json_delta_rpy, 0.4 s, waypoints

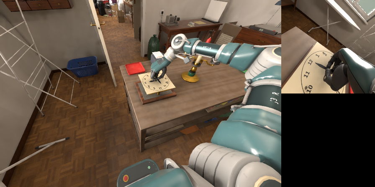R 504 -274 959, 0 0 -100, 5 100 0, 0, tips 17 37 106, 19 52 108, 7 44 71, -10 41 63, -21 40 57. Base. Head -20 50. Camera 125 -31 1354, 60 -22 -77, -34 -94 0

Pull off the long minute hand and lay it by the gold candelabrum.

{"arm": {"position": {"x": -0.6, "y": 0.3, "z": 15.8}, "thumb": {"thumb_x": 1.2, "thumb_y": 3.6, "thumb_z": -1.4}, "index": {"index_x": 0.8, "index_y": -4.1, "index_z": -2.4}, "middle": {"middle_x": -0.1, "middle_y": 0.0, "middle_z": 0.1}, "ring": {"ring_x": 0.0, "ring_y": 0.0, "ring_z": 0.1}, "little": {"little_x": -0.4, "little_y": -0.1, "little_z": -0.7}}}
